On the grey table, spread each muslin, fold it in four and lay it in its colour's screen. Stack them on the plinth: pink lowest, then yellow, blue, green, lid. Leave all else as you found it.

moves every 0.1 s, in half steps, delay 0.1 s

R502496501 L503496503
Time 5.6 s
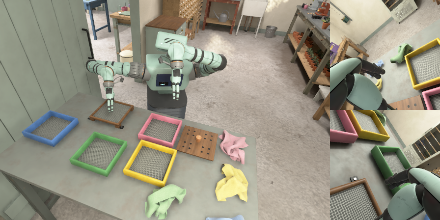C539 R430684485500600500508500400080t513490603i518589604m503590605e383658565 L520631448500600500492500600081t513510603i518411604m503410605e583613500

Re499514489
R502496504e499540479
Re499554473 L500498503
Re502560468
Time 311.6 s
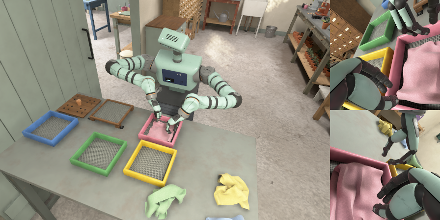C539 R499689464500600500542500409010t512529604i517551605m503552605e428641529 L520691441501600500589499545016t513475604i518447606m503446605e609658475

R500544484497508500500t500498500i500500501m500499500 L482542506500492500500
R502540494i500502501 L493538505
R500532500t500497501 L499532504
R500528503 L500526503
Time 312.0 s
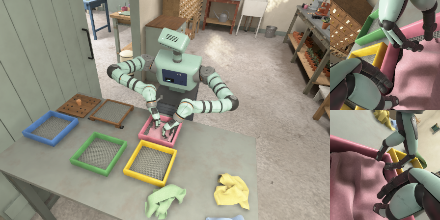C539 R499701460500600500535500406009t513529604i517551606m503551605e430648525 L516702441501600501586499551016t513475605i518446606m503447606e606664474

R502524504 L500522503
R502522507 L500520503
R503512515 L500510503
R504504524
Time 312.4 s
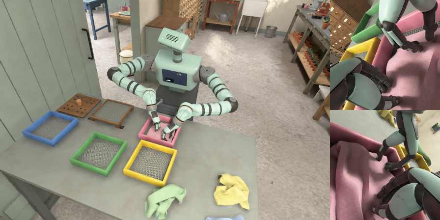C539 R499706461500600499535500406010t513528605i517551605m503551605e430651525 L516707442500600501586499551016t513475605i518446606m503447606e606667475

R506500528 L500498500
R506498531
R506498531
R506498531 Lm500499500
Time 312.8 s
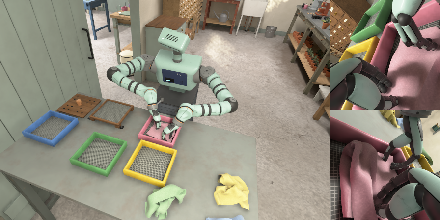C539 R500707467500600499535499406010t513528604i517551605m503551605e428651527 L516707442500600500586500551016t513475605i518446606m504447606e606667475

R507498529
R506498528 Lm500498500
R504498524e499494502 Lm500498500
R503498518 Lm500499500
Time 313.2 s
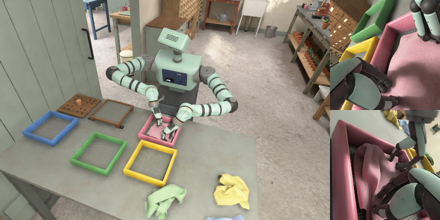C539 R502707473500600499535499406010t513528605i517551605m503551605e427650528 L516707441500600500586500551016t513475605i518446606m504446605e606667475

Lm500499499
hold
hold
Li500501499
R500496503 L500496503
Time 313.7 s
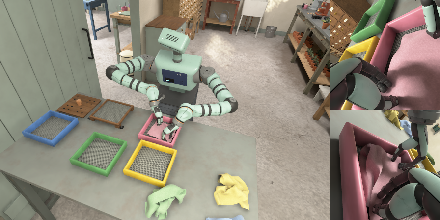C539 R502707474500600499535500406010t513528604i517551605m503551605e427649528 L516707441500600500586499551017t513475605i518446606m504446604e606667475

R500488503 L499488502m499499501
R500476503 L499478502
R502466504 L500468503m500500501
R502458507503498500500 L503458503497500500500m500501500
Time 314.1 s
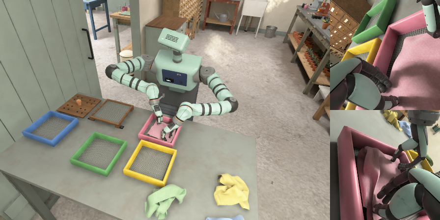C539 R502704474500600499535500406010t513528605i517551605m503551605e427648528 L516705441500600501586499551017t513475605i518447605m503445605e606666474

R501448506503492500500 L517446501499508502500i500499501
R497438503500484500500 L530438498500516500500m500501500
R495434503500480500500 L537436496500520500500
R493432502500480500500 L538434497500520500500
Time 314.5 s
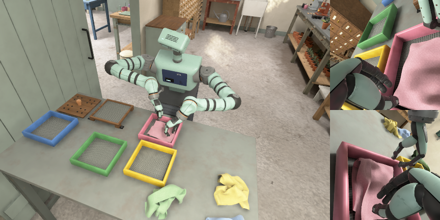C539 R502690475500600500545500411010t513528605i517551605m503551605e426640531 L521691440500600500591500542017t513475605i518446606m503446605e611659476

R493432502500480500500 L539434496500520500500
R496436502500482500500 L537438496501518498500
R496450502500486500500 L528450497501514498500
R496466502500490500500 L518466500500510500500
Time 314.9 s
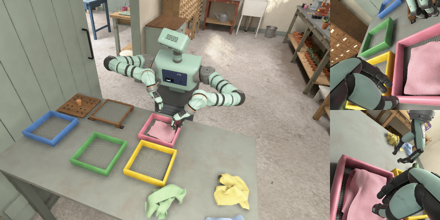C539 R501679475500600500555500417010t513528605i517551605m503551605e425636533 L528680439500600500595500531017t513475605i518446606m503446605e614655477

R499482502 L509482502500506500500
hold
hold
hold
B500502500
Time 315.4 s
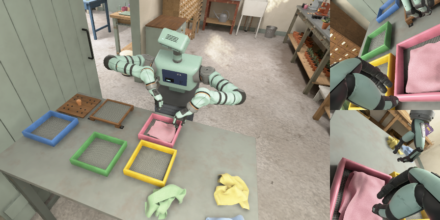C539 R500676474500600500558500419010t513528605i517551605m503551605e425635534 L530677439500600500596500527017t513475605i518446606m503446605e615653477

B501508500
B503517500
B504526500
B505534500
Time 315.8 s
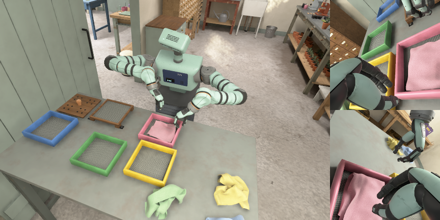C539 R504676473500600500558500418010t513528605i517551605m503551605e431635530 L534677437500600500596500527017t513475605i518446606m503446605e621653474

B506542500
R503496503 B507549500
B508554500
B508559500
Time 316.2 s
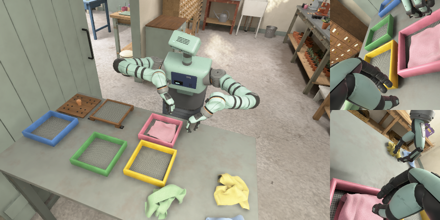C539 R519676465500600500558500418010t513528605i517551605m503551605e444635524 L549677429500600500596500527017t513475605i518446606m503446605e634653467

B509563500
B510566499
B510567499
L502498501 B509568500
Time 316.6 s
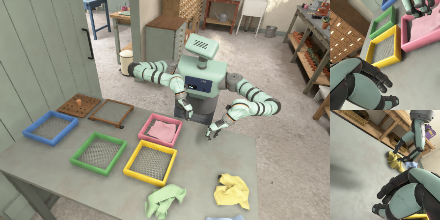C539 R544676452500600500558500418010t513528605i517551605m503551605e469635511 L574677417500600500596500527017t513475605i518446606m503446605e658653454

B509568500
B510567500
B509564500
B508559500
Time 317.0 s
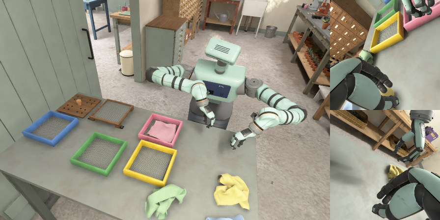C539 R571675438500600500558500418010t513528605i517551605m503551605e496635498 L601677403500600500596500527017t513475605i518446606m503446605e685653440

B508555500
B507549500
B506542500
B505534500
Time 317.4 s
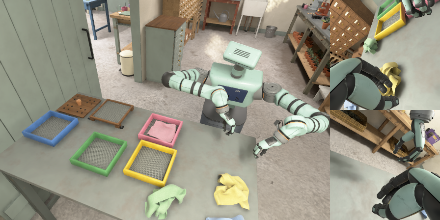C539 R593676427499600500558501418010t513528605i517551605m503551605e517635486 L623677391500600500596500527017t513475605i518446606m503446605e707653429

B504526500
B503518500
B502510500
hold
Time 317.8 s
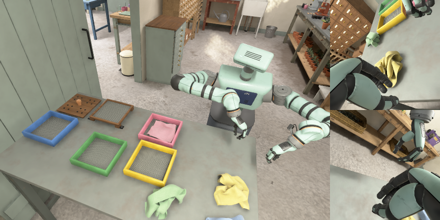C539 R604676421499600500558501418010t513528605i517551605m503551605e528635481 L634677385500600500596500527017t513475605i518446606m503446605e718653423

hold
hold
hold
hold
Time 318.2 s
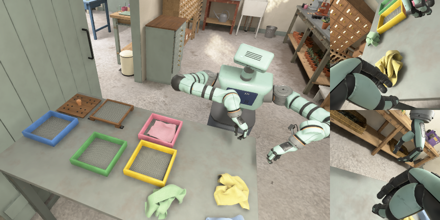C539 R604676421500600500558500418010t513528605i517551605m503551605e529635480 L634677385500600500596500527017t513475605i518446606m503446605e719653423

R486498491500502500500t500494500i500505500m500506500 L498496496500498500500t500505500i500496500m500495500
R471498479500504500500t500489500i500511500m500511500 L493496492500496500500t500510500i500490500m500490500
R456496469500508500500t500486500i500513500m500513500 L489496486500492500500t500510500i500490500m500490500
R446496462500510500500t500490500 L488496480500490500500
